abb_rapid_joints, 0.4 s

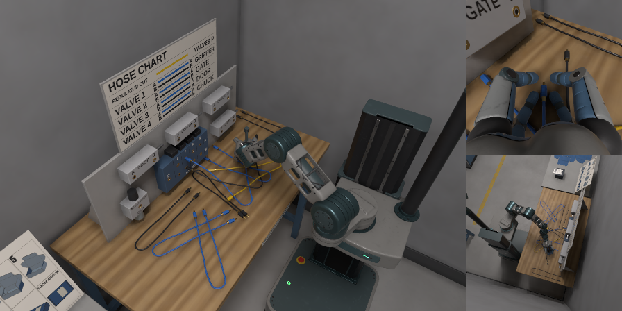R joints 18 88 56 89 32 -9 168, -112 -566 32, -67 -45 -59, -4 82 -57, 38, tips 0 -28 157, 28 0 158, 0 28 157, -29 0 158. Torso joints 581. Base. Camera 967 29 1146, -62 -38 -69, -53 85 1
MoveAbsJ [18.0,87.9,55.7,89.0,32.2,-9.1,167.7], vmax, fine, tool0;
g_MoveTo 37.7;
Set_thumb [0.0,-28.2,157.2];
Set_index [28.2,0.0,157.5];
Set_middle [0.0,28.5,157.2];
Set_ring [-28.7,0.0,157.7];
Set_torso [580.5];
Set_base [0.0,0.0,0.0];

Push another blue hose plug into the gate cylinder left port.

MoveAbsJ [18.4,87.4,57.5,88.2,32.3,-10.0,168.3], vmax, fine, tool0;
g_MoveTo 27.9;
Set_thumb [0.0,-22.2,155.2];
Set_index [18.8,0.0,154.0];
Set_middle [0.0,20.3,154.2];
Set_ring [-19.2,0.0,154.1];
